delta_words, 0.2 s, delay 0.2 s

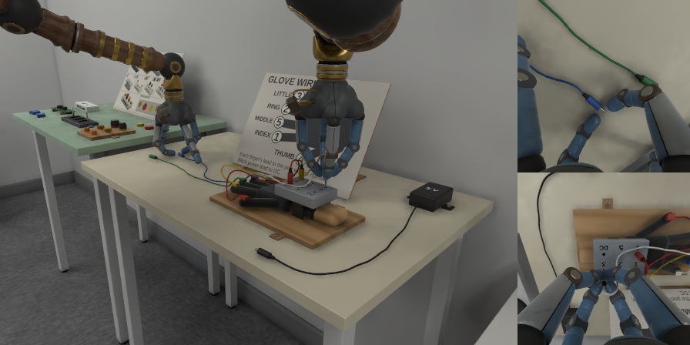R 140 259 773, 0 100 0, 4 0 100, 6, tips 0 -12 179, 13 1 179, -1 13 179, -12 0 179. L -267 371 1254, 0 100 0, -82 0 -57, 22, tips 0 20 163, 146 0 158, 0 -21 163, -146 0 157. Base. Camera 373, 0 33 94, 100 0 0

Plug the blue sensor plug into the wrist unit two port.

R right 1 down 1 near 1 close 6t500514492i478499486m501479487r520500487 L left 1 near 1 close 11t500494500i500500500m500506500r500500500 B500500500
